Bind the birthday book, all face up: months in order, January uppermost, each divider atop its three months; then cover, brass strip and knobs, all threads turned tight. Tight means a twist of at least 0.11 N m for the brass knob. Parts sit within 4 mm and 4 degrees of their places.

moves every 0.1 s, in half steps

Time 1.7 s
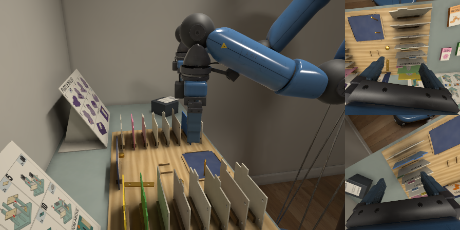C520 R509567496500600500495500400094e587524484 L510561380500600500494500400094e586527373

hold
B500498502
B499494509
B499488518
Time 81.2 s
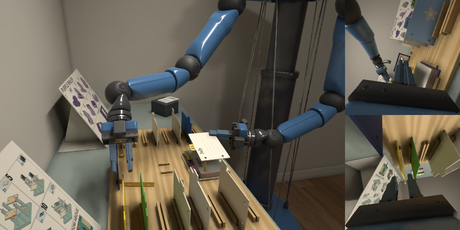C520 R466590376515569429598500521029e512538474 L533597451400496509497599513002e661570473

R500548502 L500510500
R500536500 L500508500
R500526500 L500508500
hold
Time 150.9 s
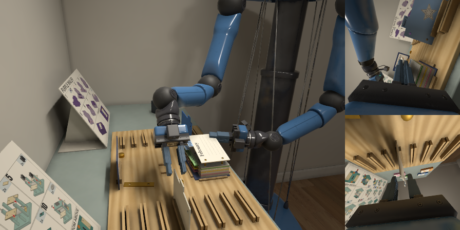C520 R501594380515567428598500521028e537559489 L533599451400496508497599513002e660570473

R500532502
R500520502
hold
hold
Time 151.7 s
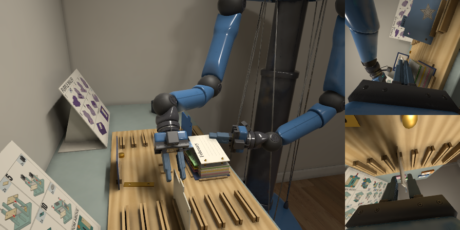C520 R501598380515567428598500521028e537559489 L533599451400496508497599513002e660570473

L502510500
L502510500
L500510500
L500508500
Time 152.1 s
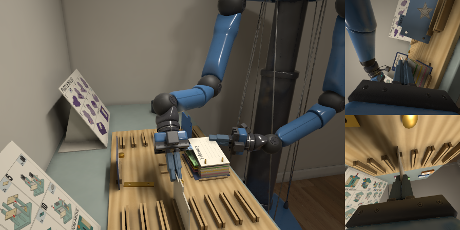C520 R501598380515567428598500521006e537559489 L533602451400496508497599513002e659570473

L500506500
hold
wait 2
L502500500500500500514
hold
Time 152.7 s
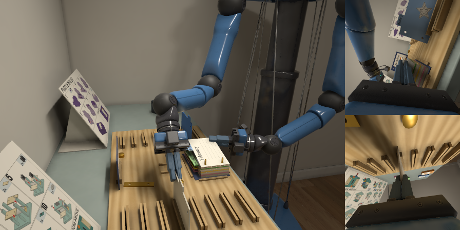C520 R501598380515567428598500521006e537559489 L533602451400496508497599513002e659570472

hold
hold
hold
hold
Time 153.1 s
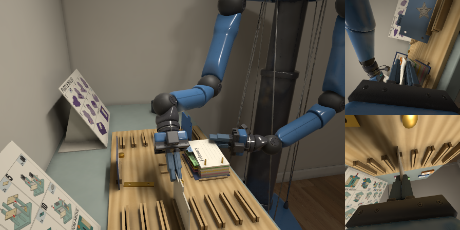C520 R501598380515567428598500521006e537559489 L534602451400496508497599513016e659570473

R502488500 L500498508
R502470500 L499498524
R496452507499500496500 L500498537
R490436518498502491500 L503496544
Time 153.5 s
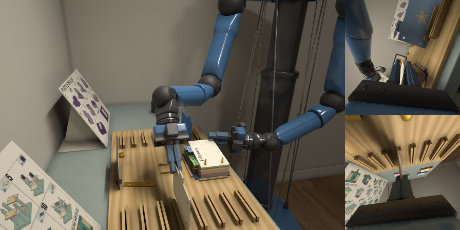C520 R500590381516567427598498520006e536559489 L534602456400496508497599513016e660570473

R483426531496504483500 L508486539498502502500
R476422546495506474500 L520470523497502505500
R470420555494508470500 L523452497496504511500
R469420557493508468500 L517436471489508520500
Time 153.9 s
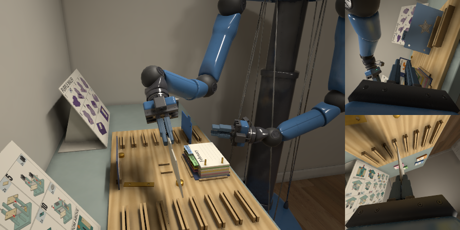C520 R495573392524560424597480516006e533560492 L537594459401490511491599510016e666569474

R479424559495506466500 L508428453486510526500
R497428563497504465500 L502426445483510529500
R518434567497504465500 L500424443483510531500
R536440571500502463500 L502424443483510531500
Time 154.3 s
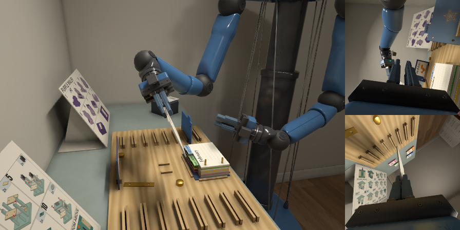C520 R495557406536550421589456512006e530561498 L538578447407471521470595499016e659570474

R546442571500500461500 L504424444483510531500
R550444572500500461500 L504424444485510532500
R550444572500500463500 L501426447485510530500
R548444572500500463500 L496430452486510528500
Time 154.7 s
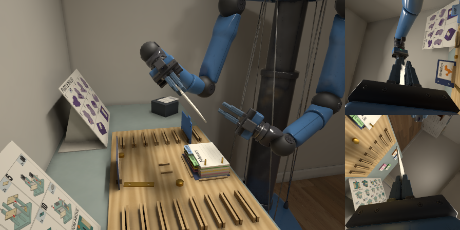C520 R506545422547539421574433511006e534564505 L539561435418454533449585491016e648569466

R543448567499500465500 L487438466489508520500
R539456557500500469500 L476450489493504513500
R528468541501498478500 L466458507496502507500
R512484519 L457466517
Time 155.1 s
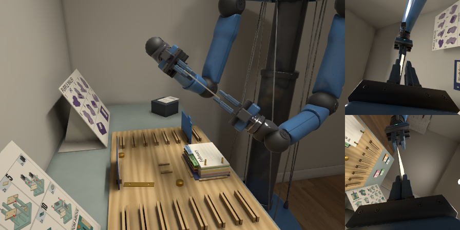C520 R513537433554530421560421511006e538566511 L532551433423448538441580489016e640568460

L457470519
L463476519
L475484513
hold
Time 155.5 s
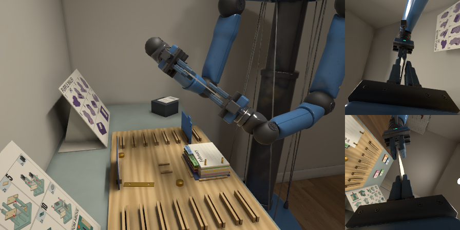C520 R513537433554529421559420511006e538566511 L525546436423448538441580489016e637567459

L500498502
hold
hold
L500500500500500500484
hold
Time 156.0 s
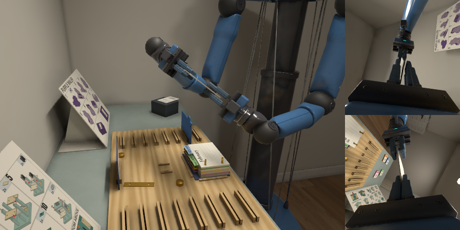C520 R513537433554529421559420511006e538566511 L525546436423448537441580489016e637567459

hold
hold
hold
hold
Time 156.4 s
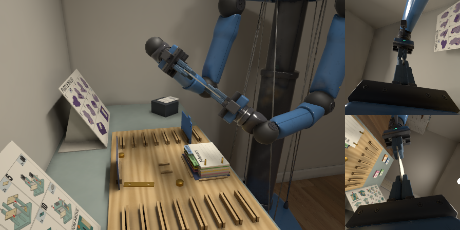C520 R513537433554529421559420511006e538566511 L525546436423448537441580489002e637567459

hold
hold
R500500500500500500522
hold
L500498500
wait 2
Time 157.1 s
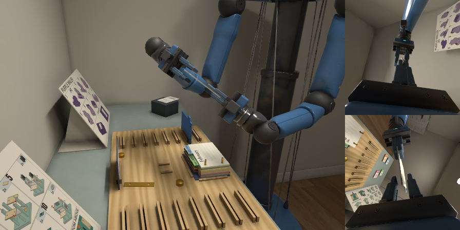C520 R513537433554529421559420511028e538566511 L525546436423448537441580489002e636567459

hold
R493494505 L508504500
R476484509 L521514498
R465486519499502504500 L529526498500498498500
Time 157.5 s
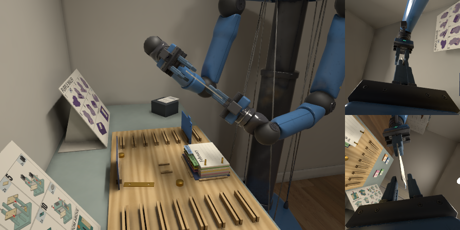C520 R510535434554529421559420511028e535565510 L528548436423448537441580489002e638568459

R465504531499506512500 L530534502503498495500
R470530545500510520500 L525538507506496489500
R478552555500512529500 L515544516510494484500
R483566560499512533500 L506546520511494480500
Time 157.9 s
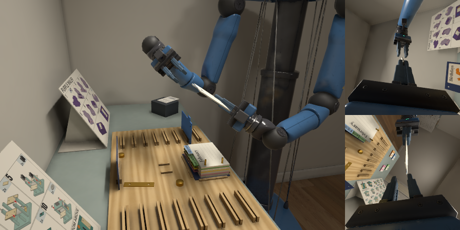C520 R504541443544536418571430507028e538567515 L532557437418453533448585491002e645569464

R485570562499512535500 L502548521511492478500
R485570560499514535500 L500548520511492476500
R486570556501514533500 L500550520513492476500
R492566547503508531500 L500548520513492476500
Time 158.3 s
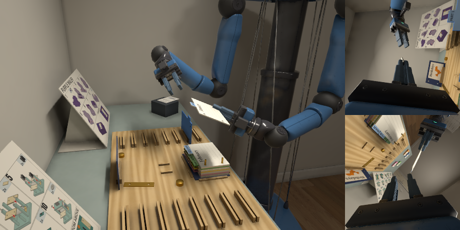C520 R500557456525544414587450500028e554570522 L533567442409466524464593497002e652570469

R503558533510500529500 L502550521513492476500
R517552516517494526500 L502550521511492476500
R526546502522488521500 L502550521511492476500
R532540495527486518500 L502550521513492476500
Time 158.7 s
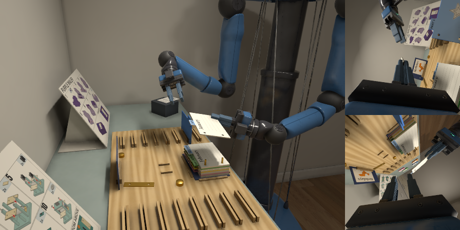C520 R503569460519558421595468499028e562570524 L533578447403482515482598505002e659570473

R532538493529486518500 L502550521513492478500
R532540493526484520500 L502548517510494482500
R532540493526484520500 L501550513507496485500
R532538493527484518500 L500548508504498491500
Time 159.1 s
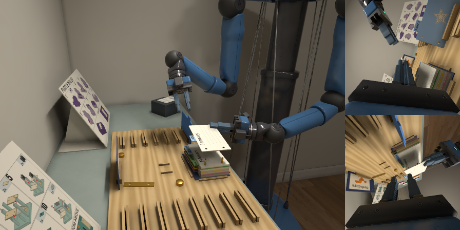C520 R510578459517576437598483505028e565570526 L533590450401495510496599512002e662569474

R532538495527484518500 L499540504
R530538494527484518500 L500526500
R530536494527486518500
R528534496525486518500 L500502500
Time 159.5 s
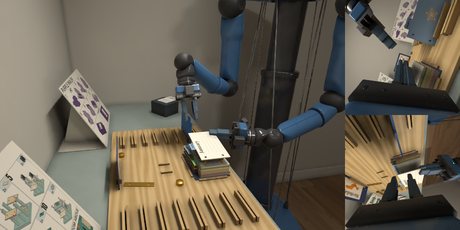C520 R517586457512589456599494515028e566569528 L533596451400496509497599513002e661570473

R523528497521488515500
R517518498514492509500
R508508500505496505500
R502502500
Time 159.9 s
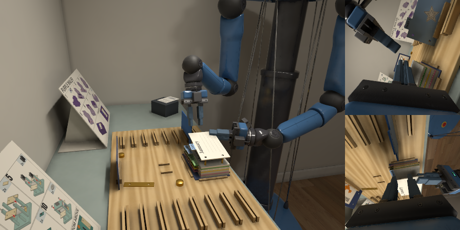C520 R521590457507594466598501521028e566569530 L533596451401496509497599513002e661570473

hold
hold
R496518509510500500500 L502502500
R493536521520500502500 L502506498
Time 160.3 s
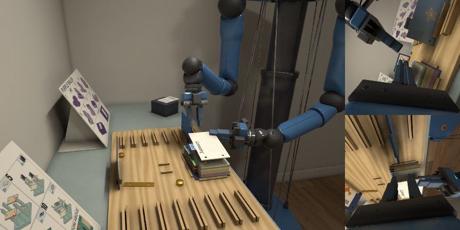C520 R520593458506596471598500521028e566569530 L533596451401496509497599513002e661570473

R494544529522500505500 L500508498
R493544533520500504500 L500508500
R493536533512500503500 L500508500
R493528533 L500506500
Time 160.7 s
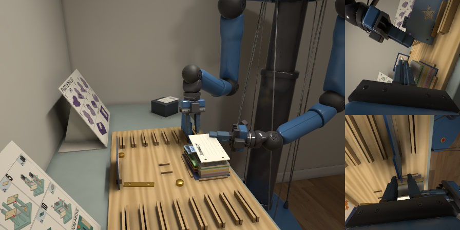C520 R519602465504598482598500521028e567569531 L533598451401496509497599513002e660570473

R493524531502500500500 L500504500
R494522529
R494520527
R497516522
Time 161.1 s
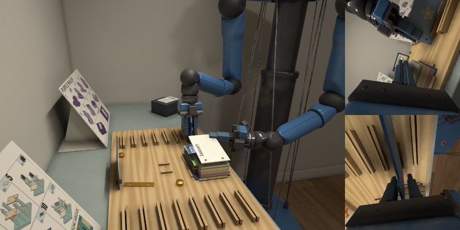C520 R517607472504598483598500521028e572568534 L533599451401496509497599513002e660570473

R497508512
hold
hold
hold
R500498500500500502472 L500502500
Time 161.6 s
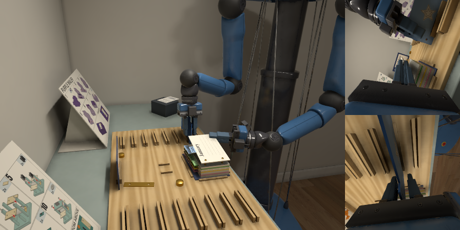C520 R517607473504598483598500521028e573568535 L533599451401496509497599513002e660570473

L500504502
R502500500500500500500 L500504502
L500506500
L500508500
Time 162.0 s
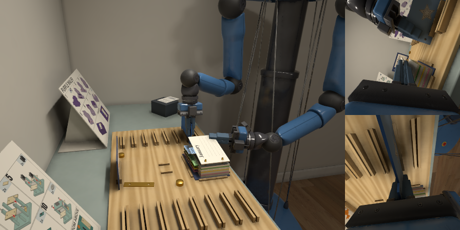C520 R517607473503598483598500521007e573568535 L533600451401496509497599513002e659570473

L500508500
L500506500
L500504500
hold
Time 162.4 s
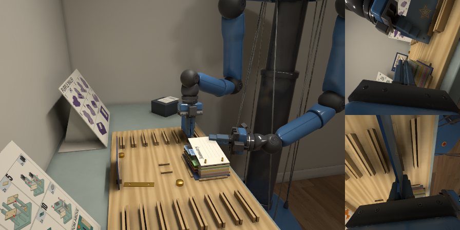C520 R517607473503598483598500521007e573568535 L533601451401496509497599513002e659570473

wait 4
R498500500
hold
hold
L500500500500500500514
hold
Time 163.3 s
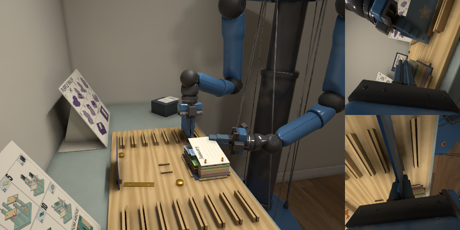C520 R517607473504598483598500521007e573568535 L533601451401496509497599513002e659570473

hold
L500500500
hold
hold
L500500502
